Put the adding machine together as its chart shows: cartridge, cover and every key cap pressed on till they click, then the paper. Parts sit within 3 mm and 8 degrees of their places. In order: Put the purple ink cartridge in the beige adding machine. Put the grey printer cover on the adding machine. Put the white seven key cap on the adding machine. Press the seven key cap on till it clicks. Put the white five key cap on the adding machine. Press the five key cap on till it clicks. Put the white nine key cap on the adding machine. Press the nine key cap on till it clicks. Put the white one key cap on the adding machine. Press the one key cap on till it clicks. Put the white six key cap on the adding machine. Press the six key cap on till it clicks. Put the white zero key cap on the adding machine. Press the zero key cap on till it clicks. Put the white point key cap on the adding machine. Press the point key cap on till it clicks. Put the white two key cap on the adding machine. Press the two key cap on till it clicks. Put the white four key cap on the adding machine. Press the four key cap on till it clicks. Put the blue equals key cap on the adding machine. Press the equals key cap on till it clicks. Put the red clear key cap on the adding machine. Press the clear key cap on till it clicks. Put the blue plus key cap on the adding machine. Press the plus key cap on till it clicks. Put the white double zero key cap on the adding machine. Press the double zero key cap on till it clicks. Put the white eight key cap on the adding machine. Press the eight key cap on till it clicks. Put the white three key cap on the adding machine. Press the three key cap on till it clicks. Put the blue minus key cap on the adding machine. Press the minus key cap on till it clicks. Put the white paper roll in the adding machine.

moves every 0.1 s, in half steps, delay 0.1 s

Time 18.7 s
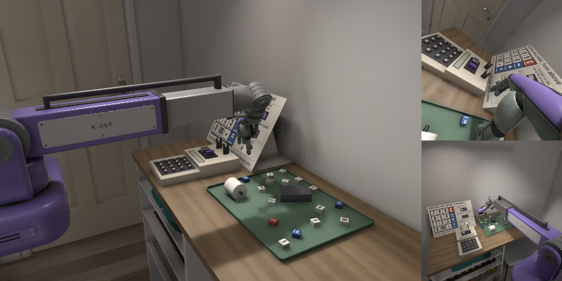C520 R531601518503600503486498599075t515503622i524593622m506592623r492532578l482532570e514552479

R591522409497516503500r500499500
R593544408496518501500
R593568408498518501500
R588578412498516501500r500500499
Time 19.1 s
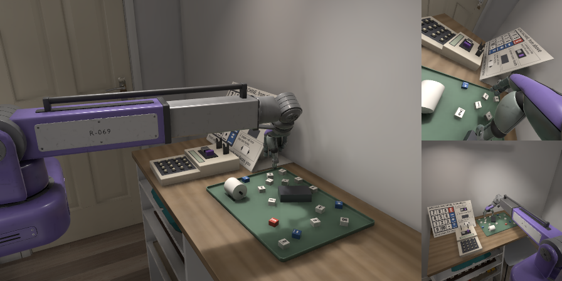C520 R551610499501600501498499600074t515503622i524593622m506592623r491531579l482532571e531559464

R569568429498512501500
R545546453498508501500
R522522478
R506508492
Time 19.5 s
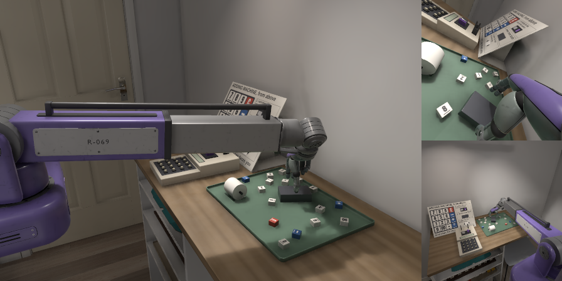C520 R562621488499600500504500600074t515503622i524593622m506592623r491531579l482532571e540568455

hold
hold
hold
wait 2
R498496501
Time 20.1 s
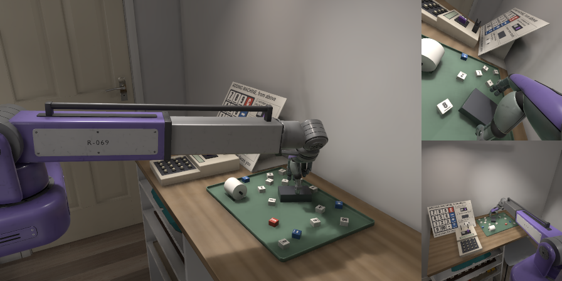C520 R562621488500600500504500600074t515503622i524593622m506592623r491531579l482532571e540568455

hold
hold
R497498499
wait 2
R500510500t500503500i500496501m500497500
R500524500t500504500i500494501m500498500r500500499
